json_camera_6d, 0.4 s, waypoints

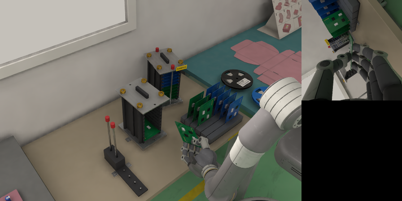R 176 185 1198, -19 -38 90, -45 85 27, 0, tips 0 -11 175, 30 8 177, 0 8 177, -30 8 177. Base. Camera 1826, 1 -75 -66
{"arm": {"position": [0.176, 0.185, 1.198], "rotation": [0.874, 0.353, 0.334, -0.447, 0.853, 0.269], "gripper": 0.000, "thumb": [0.000, -0.011, 0.175], "index": [0.030, 0.008, 0.177], "middle": [0.000, 0.008, 0.177], "ring": [-0.030, 0.008, 0.177]}, "base": [0.000, 0.000, 0.000]}

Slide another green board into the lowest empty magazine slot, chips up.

{"arm": {"position": [0.143, 0.225, 1.233], "rotation": [0.850, -0.208, 0.483, -0.074, 0.862, 0.501], "gripper": 0.000, "thumb": [0.000, 0.009, 0.164], "index": [0.030, -0.003, 0.172], "middle": [0.000, -0.002, 0.173], "ring": [-0.030, -0.001, 0.173]}, "base": [0.000, 0.000, 0.000]}
